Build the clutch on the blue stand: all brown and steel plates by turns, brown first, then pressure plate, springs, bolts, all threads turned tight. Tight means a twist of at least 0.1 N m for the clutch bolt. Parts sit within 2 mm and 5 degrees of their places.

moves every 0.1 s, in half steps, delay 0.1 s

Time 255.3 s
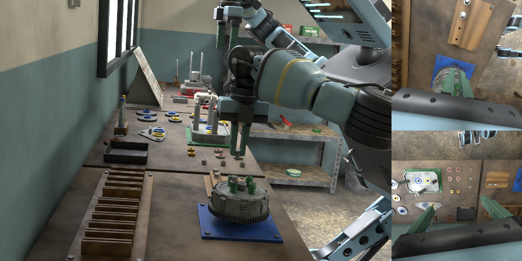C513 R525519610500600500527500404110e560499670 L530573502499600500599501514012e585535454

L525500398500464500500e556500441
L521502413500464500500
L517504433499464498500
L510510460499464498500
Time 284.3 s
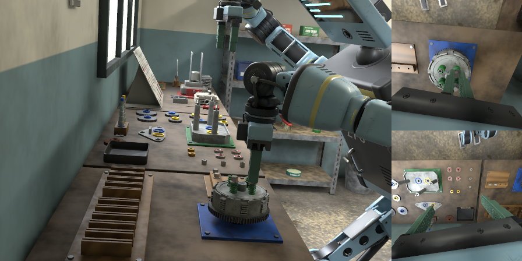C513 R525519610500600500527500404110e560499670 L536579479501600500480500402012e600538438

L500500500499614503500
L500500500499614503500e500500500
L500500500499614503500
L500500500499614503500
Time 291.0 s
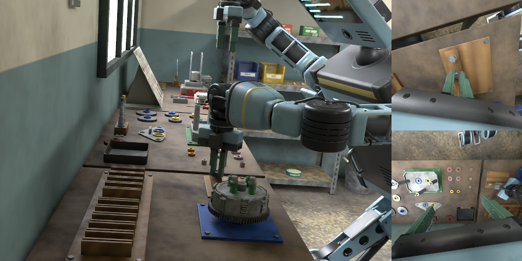C513 R525519610500600500527500404110e560499670 L522600541500600500591500458012e571546482

L504412470500464500500
L504410447500466500500
L505424429499466498500e519458451
L506442413499464498500e527468439
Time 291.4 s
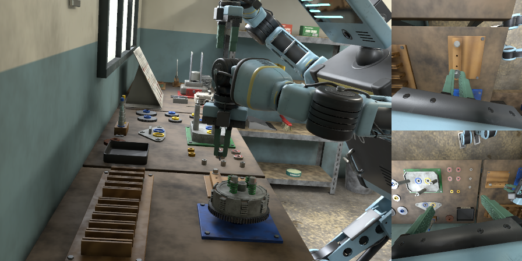C513 R525519611500600500527500404110e560499670 L522582532500600500599501486012e573538476

L506458404500464500500e534476431
L507476397500464500500
L508486393500466500500
L508496393499466498500
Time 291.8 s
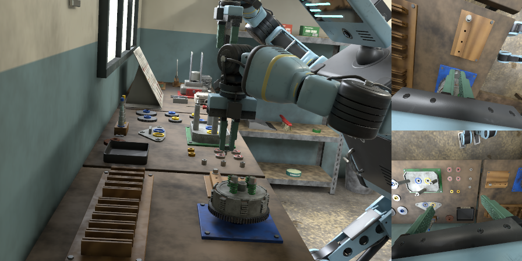C513 R525519610500600500527500404110e560499670 L524574515499600500600501510012e580532462

L507498397499464498500
L506500413500464500500
L505504434500466500500
L502512462500466500500
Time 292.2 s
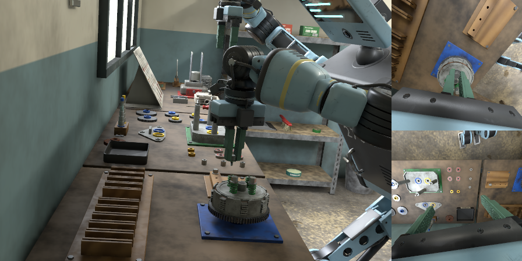C513 R525519610500600500527500404110e560499670 L526573491500600500592500538012e588534450

L499518483500468500500e510504489
L498514496500480500500
L500506500
L501502502500498500500
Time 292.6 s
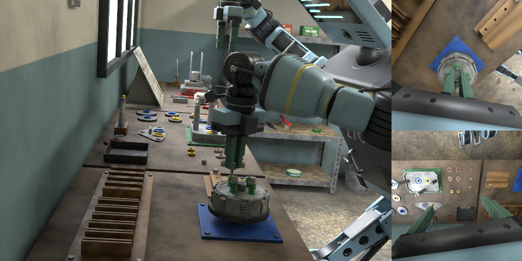C513 R525519610500600500527500404110e560499670 L526576488500600500584500555012e591535447

L500502500
hold
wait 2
L500502500
L502502499
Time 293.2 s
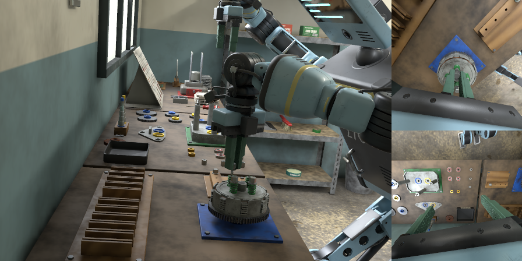C513 R525519610500600500527500404110e560499670 L526576488500600500583500555012e591535447

L502504499
L500504500
L500508500
L500510500
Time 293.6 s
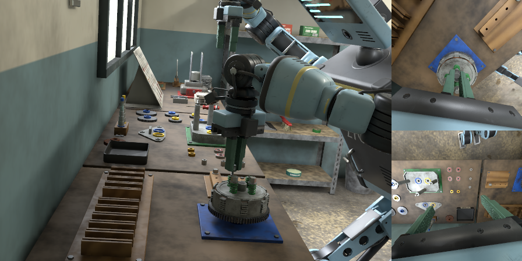C513 R525519610500600500527500404110e560499670 L526577488500600500583500555012e591535447

L500508500
hold
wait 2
L500504500
L500508500500508500500
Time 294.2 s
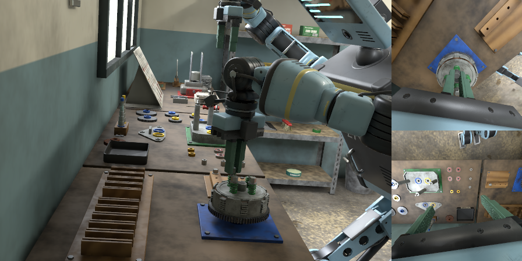C513 R525519610500600500527500404110e560499670 L526579488500600500583500555012e591536447

L499506498500546500500
L501504497500586500500e498500501
L501504497498606501500
L499504498498610501500
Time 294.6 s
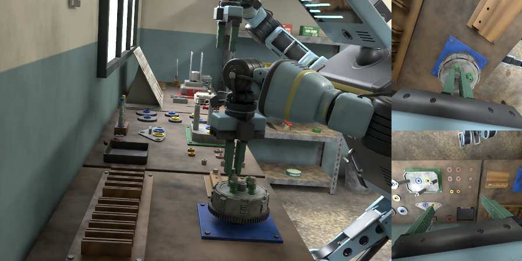C513 R525519611500600500527500404110e560499670 L526579488500600501597500526012e591537447

L499504498499610503500e500500500
L499504498499610503500
L501504497497610503500
L501504497497610503500e503502497
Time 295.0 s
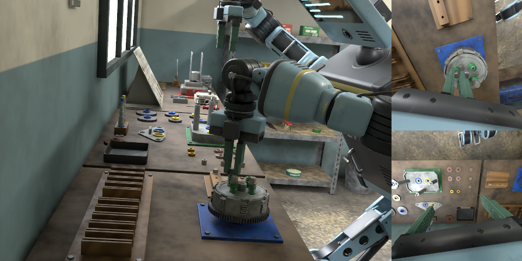C513 R525519610500600500527500404110e560499670 L526579488501600501590500457012e590537447

L501504497499610503500
L501504497499610503500
L501504497499612503500e500500500
L501504497499612503500
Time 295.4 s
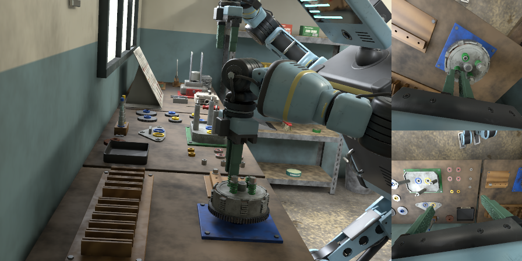C513 R525519611500600500527500404110e560500670 L526579488500600500531500405012e590537447

L501504497499610503500
L501504497498610501500e498500501
L501504497498610501500
L501504497499610503500
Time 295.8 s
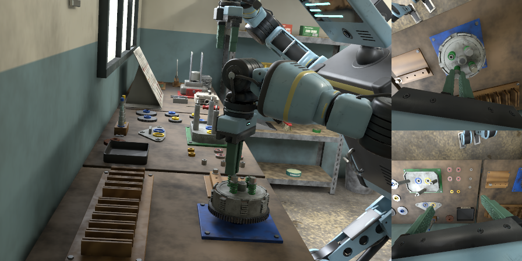C513 R525519611500600500527500404110e560499670 L526579488500600500443501418012e590537447

L501504497499610503500e503500497
L501504497499610503500
L501504497497610503500
L501504497497610503500e500498500
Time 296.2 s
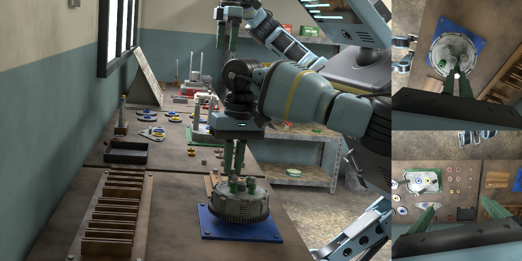C513 R525519611500600500527500404110e560500669 L526579488500600501401501484012e590537447

L501502497497612503500
L501502497499604503500
L501502497499566503500
hold
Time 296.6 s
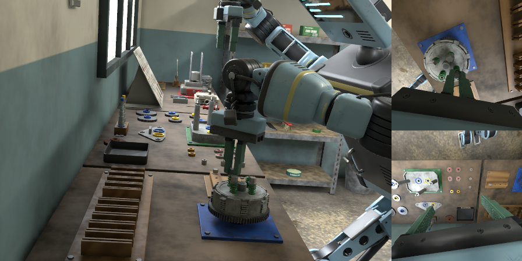C513 R525519611500600500527500404110e560499670 L526580488501600501420500560012e590538447

hold
hold
L499498498500498500512
L499496498500488500500
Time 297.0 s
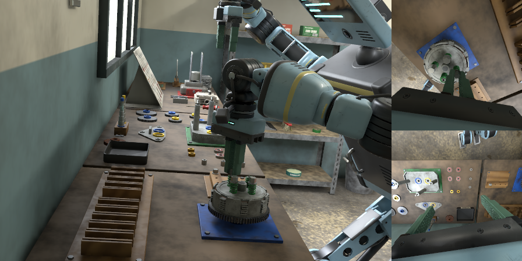C513 R525519611500600500527500404110e560499670 L526580488500600500427500568012e590538447

L499496498500450500500e500492500
L500496500500412500500
L500498500500392500500
L500500500502388499500
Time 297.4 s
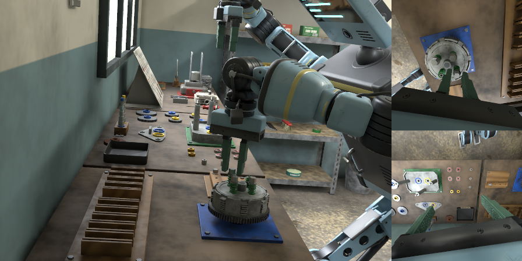C513 R525519610500600500527500404110e560499670 L526579488500600500408500539024e590537447

L500500500502388499500e500496500
L500500500501388497500
L500500500501388497500
L500502500501388497500e498498501
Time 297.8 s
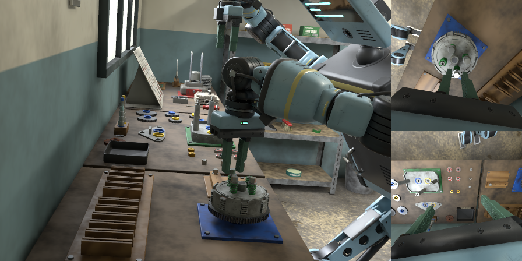C513 R525519610500600500527500404110e560499670 L526579488500600500409500459024e591537447

L500500500502390499500
L500498500502390499500
L500498500502388499500e500496500
L500502500501388497500
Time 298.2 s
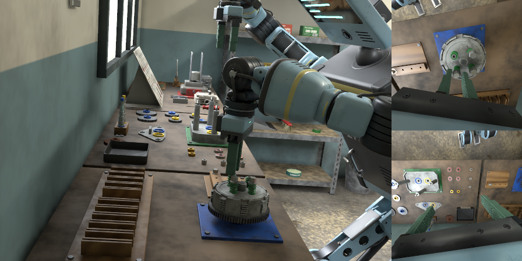C513 R525519610500600500527500404110e560499670 L526579488500600500468500405024e591537447

L500500500501388497500
L500500500501388497500e502498499
L500500500502388499500
L500500500502388499500
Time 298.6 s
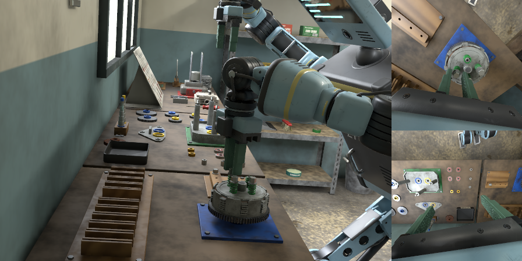C513 R525519610500600500527500404110e560499670 L526579488500600500557500418024e590536447

L500500500502390499500e498498501
L500500500501390497500
L500500500501388497500
L501500502502394499476e498498501
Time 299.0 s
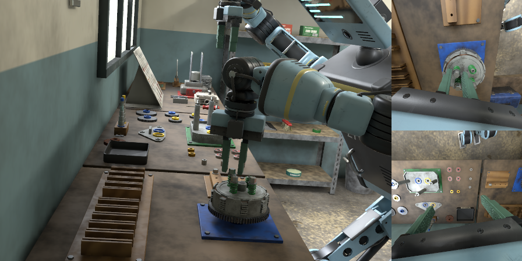C513 R525519610500600500527500404110e560499670 L526579488500600500599500485024e591536447

L500500500500430500500
L500500500500470500500
L500500500500490500500
L500500500500502500500
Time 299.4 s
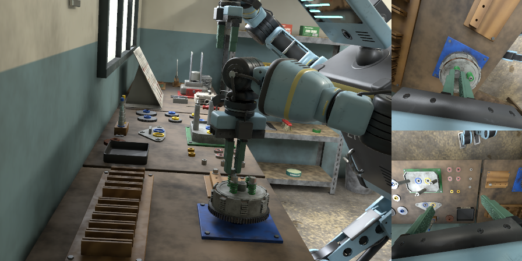C513 R525519610500600500527500404110e560499670 L526579488500600500596500528012e591536447

L502500499500544500500
L502500499498588501500e500498500
L502500499498608501500
L500500500499614503500
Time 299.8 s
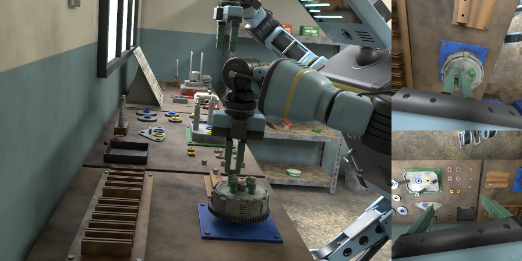C513 R525519610500600500527500404110e560499670 L526579488500600500599500487012e591536447

L500500500499614503500e500500500
L500500500499614503500
L502500499499614503500
L502500499499614503500e503498497
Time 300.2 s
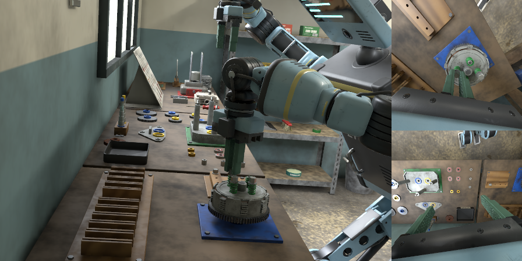C513 R525519610500600500527500404110e560499670 L526579488500600501557500418012e590536447

L502500499499614503500
L502500499499614503500
L502500499499614503500e500500500
L502500499499612503500
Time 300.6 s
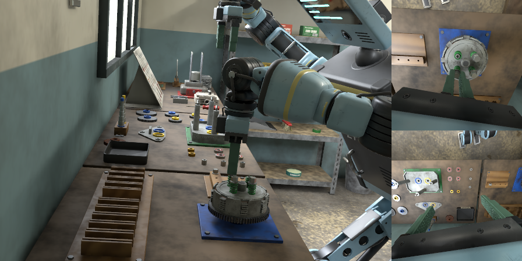C513 R525519610500600500527500404110e560500669 L526579488500600501477501403012e590537447

L502500499499612503500
L502500499498614501500e502498499
L502500499498614501500
L502500499496614502500
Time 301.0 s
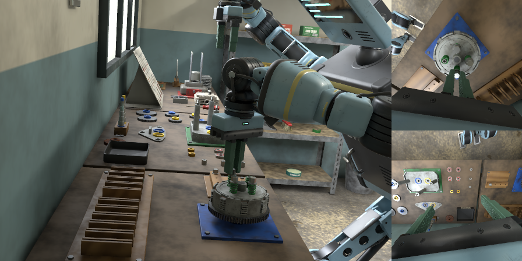C513 R525519610500600500527500404110e560499670 L526579488500600501412501452012e590537447

L502500499497614503500
L502500499499614503500e503498497
L502500499499614503500
L502500499499606503500
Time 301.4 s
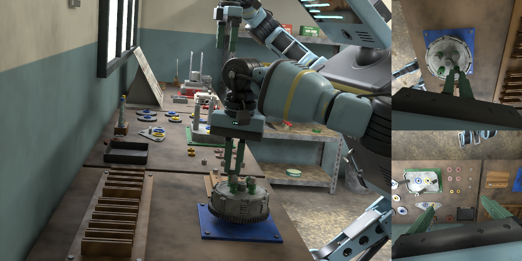C513 R525519610500600500527500404110e560500670 L526579488500600500406500533012e590537447

L502500499499566503500
L502500499498524501500
hold
L502500499500500500500
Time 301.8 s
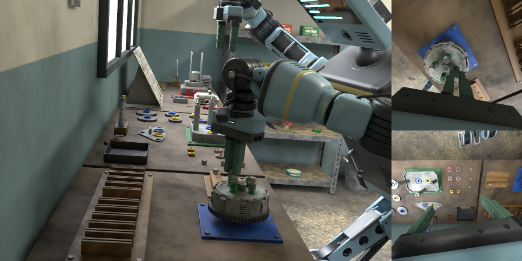C513 R525519610500600500527500404110e560500669 L526579488500600500426500568012e590538447

hold
L502500499500498500512
hold
L500500500500488500500
L500500500500450500500e502494499
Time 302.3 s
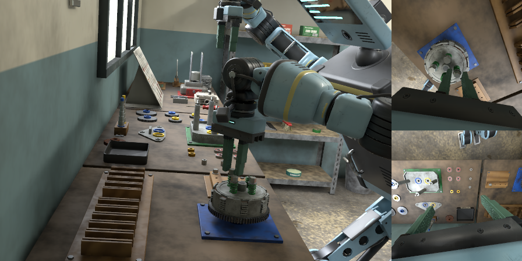C513 R525519610500600500527500404110e560500669 L526579488500600500426500567024e590538447

L500500500502412499500
L500500500502392499500
L500502500501388497500e502498499
L500500500501388497500
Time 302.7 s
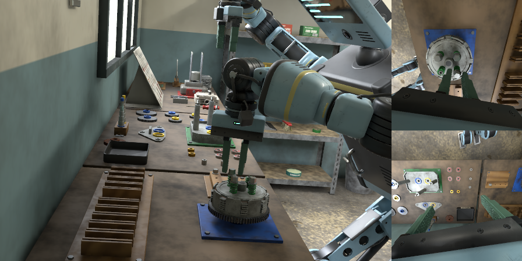C513 R525519610500600500527500404110e560499670 L526579488500600500402500519024e591537447

L500498500502390499500
L500500500502390499500
L500500500501388497500e502496499
L500500500501388497500
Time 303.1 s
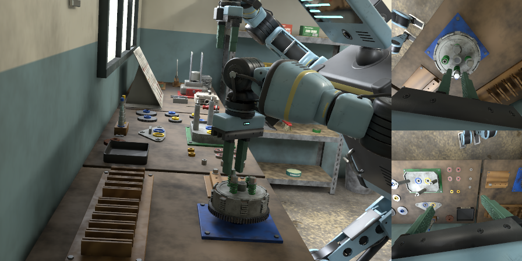C513 R525519610500600500527500404110e560499670 L526579488500600500425500433024e591537447

L498500501501388497500
L500500500502388499500
L500500500502388499500e500496500
L500500500501388497500
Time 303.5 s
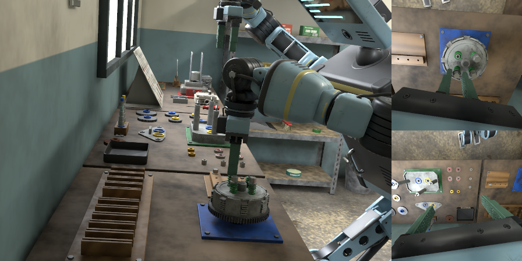C513 R525519610500600500527500404110e560499670 L526579488500600500488500401024e590537447

L500500500501388497500
L500502500502390499500e503498497
L500500500502390499500
L500498500501388497500
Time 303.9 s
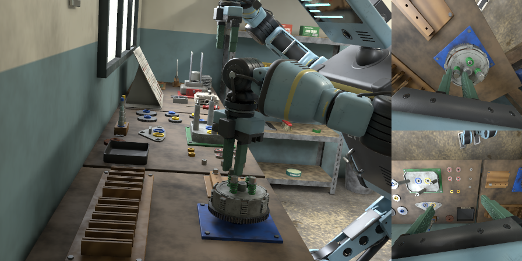C513 R525519610500600500527500404110e560499670 L526579488500600500572500431024e591537447

L500498500501388497500
L500500500502388499500e500494500
L500500500502396499476
L500500500500430500500
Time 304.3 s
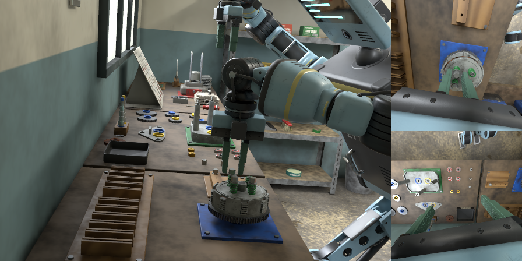C513 R525519610500600500527500404110e560499670 L526579488500600500600500506023e591536447

L500502500500468500500
L500502500500490500500
L500502500500504500500
L500502500500544500500
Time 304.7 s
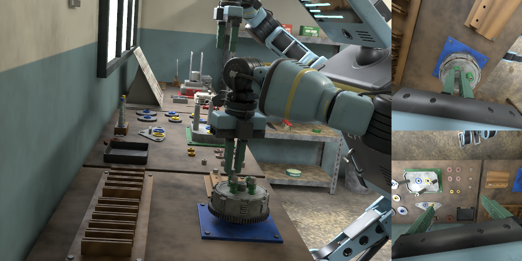C513 R525519610500600500527500404110e560499670 L526579488500600500596500529012e591536447

L500502500498588501500
L500502500498608501500e502498499
L500502500498612501500
L500502500499614503500
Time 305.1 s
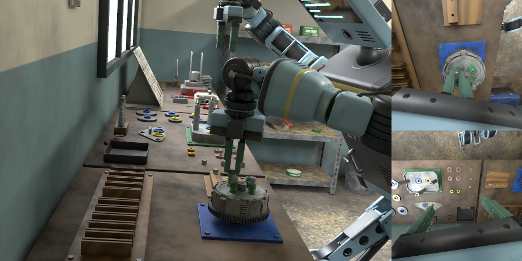C513 R525519610500600500527500404110e560499670 L526579488500600501594500467012e590536447

L502502499499614503500e503500497
L502502499499614503500
L502502499499614503500
L502502499499614503500e500500500
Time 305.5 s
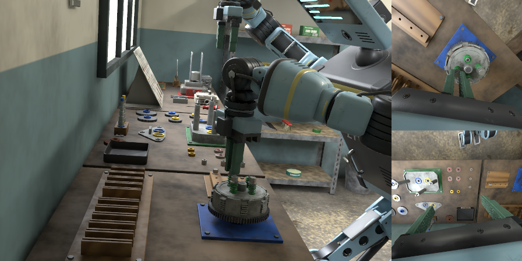C513 R525519611500600500527500404110e560500669 L526579488500600500538500408012e590536447

L502502499498614501500
L502502499498614501500
L502502499498612501500e500500500
L502502499499612503500
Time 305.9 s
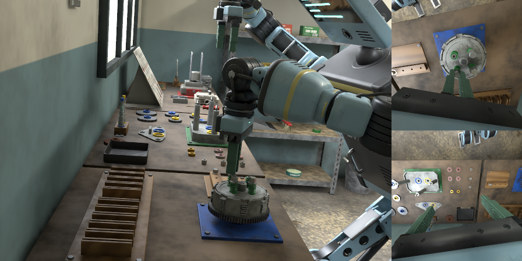C513 R525519610500600500527500404110e560499670 L526579488500600500457500410012e590537447

L502502499499614503500
L502502499498614501500e500500500
L502502499498614501500
L502502499499614503500
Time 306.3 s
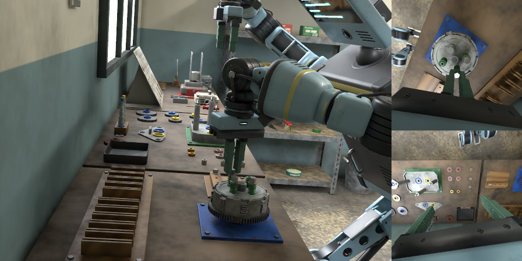C513 R525519610500600500527500404110e560499670 L526579488500600501404501471012e590537447

L502502499497614503500e500500500
L502502499497614503500
L502502499499606503500
L502502499498566501500
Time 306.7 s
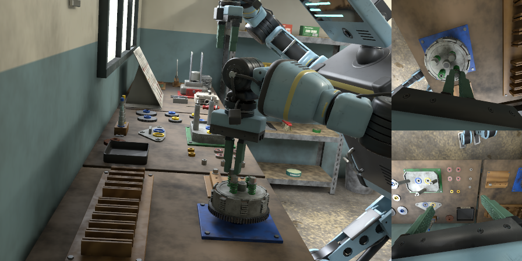C513 R525519610500600500527500404110e560499670 L526579488500600500414500552012e590537447

L500502500500524500500
L500502500500504500500
hold
L502502499500500500512
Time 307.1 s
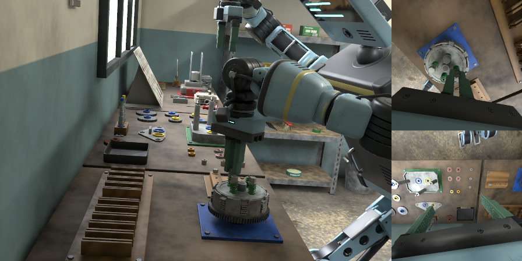C513 R525519610500600500527500404110e560499670 L526579488500600500427500568012e590538447

L502502499500498500500
L499500498500488500500
L499498498500450500500e503492497
L500500500502412499500
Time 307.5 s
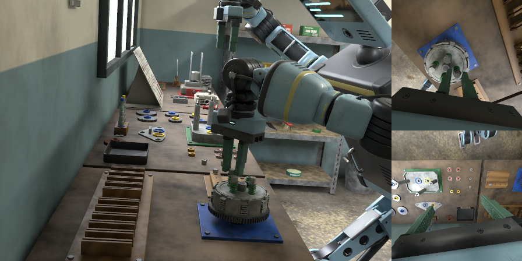C513 R525519610500600500527500404110e560499670 L526579488500600500422500562024e590538447

L500500500502392499500
L498498501502388499500
L500500500501388497500e499494503
L500500500501388497500
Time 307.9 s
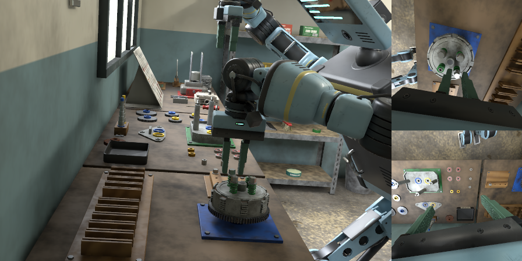C513 R525519610500600500527500404110e560500669 L526579488500600500401500489024e590538447

L500500500501388497500
L500504500501390497500
L498498501502390499500e498496501
L500498500502388499500
